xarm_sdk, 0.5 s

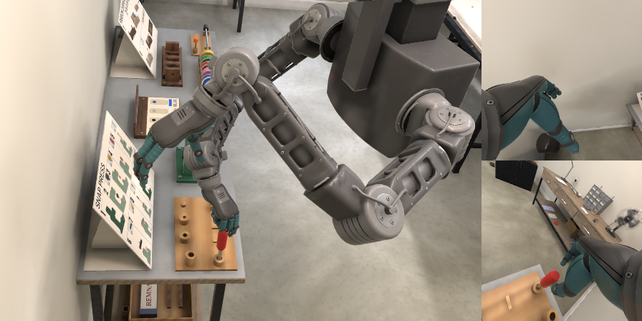R 390 -36 172, 0 0 -100, -29 96 0, 28, tips 15 17 124, 15 77 126, 7 44 74, -10 41 66. L 633 159 642, 0 0 -100, -100 0 0, 96, tips 15 12 123, 21 -106 124, 4 -106 125, -13 -107 122. Base. Camera 911 862 1319, -39 -65 -65, -90 42 12
right.set_servo_cartesian([390.1, -36.0, 171.7, -179.8, 0.2, -163.1])
right.set_gripper_position(247)
right.move_thumb(14.8, 17.2, 124.2)
right.move_index(14.9, 76.6, 125.7)
right.move_middle(6.6, 43.6, 73.7)
right.move_ring(-10.0, 40.5, 65.7)
left.set_servo_cartesian([633.4, 159.4, 642.4, 180.0, 0.0, -90.0])
left.set_gripper_position(850)
left.move_thumb(15.0, 12.0, 123.1)
left.move_index(21.1, -105.6, 124.2)
left.move_middle(4.0, -106.2, 125.3)
left.move_ring(-12.6, -106.9, 121.5)
base.move(0.0, 0.0, 0.0)

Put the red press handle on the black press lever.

right.set_servo_cartesian([389.5, -34.6, 151.8, -180.3, 0.1, -162.6])
right.set_gripper_position(246)
right.move_thumb(14.9, 17.0, 124.2)
right.move_ring(-9.9, 40.5, 65.8)
